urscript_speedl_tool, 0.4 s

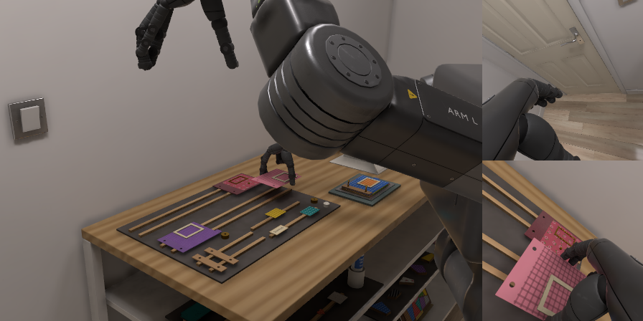R 113 573 1403, -4 100 2, -76 -4 64, 91, tips 15 -6 124, 24 100 125, 5 100 125, -10 42 58, -21 41 53. L -71 115 715, 0 100 0, 100 0 -9, 96, tips 15 12 123, 21 -106 124, 4 -106 125, -13 -107 122, -28 -104 102. Base. Camera 646, 0 35 94, 100 0 0

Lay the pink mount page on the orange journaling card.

speedl(in_tool([-0.188, -0.138, -0.004, 0.01, -0.01, 0.02]), a=5) # right
rq_move(52) # right
set_thumb([0.000, 0.000, 0.000]) # right
set_index([0.000, 0.000, 0.000]) # right
set_middle([0.000, 0.000, 0.000]) # right
set_ring([0.000, 0.000, 0.000]) # right
set_little([0.000, 0.000, 0.000]) # right
speedl(in_tool([0.000, 0.001, 0.000, 0.00, 0.00, 0.00]), a=5) # left
rq_move(0) # left
set_thumb([0.000, 0.000, 0.000]) # left
set_index([0.000, 0.000, 0.000]) # left
set_middle([0.000, 0.000, 0.000]) # left
set_ring([0.000, 0.000, 0.000]) # left
set_little([0.000, 0.000, 0.000]) # left
set_base([0.000, 0.000, 0.000])
